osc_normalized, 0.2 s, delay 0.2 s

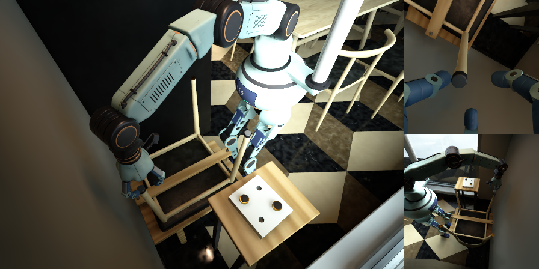R 637 232 152, 0 1 -100, 0 100 1, 55, tips 0 -36 146, 30 17 146, -30 17 146. Base. Camera 619 564 740, -29 -53 -79, -86 51 -2

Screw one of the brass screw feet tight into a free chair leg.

[-0.271, 0.165, -0.041, 0.005, 0.005, -0.237, 0.22, 0.000, 0.000, 0.000, 0.000, 0.000, 0.000, 0.000, 0.000, 0.000, 0.000, 0.000, 0.000]
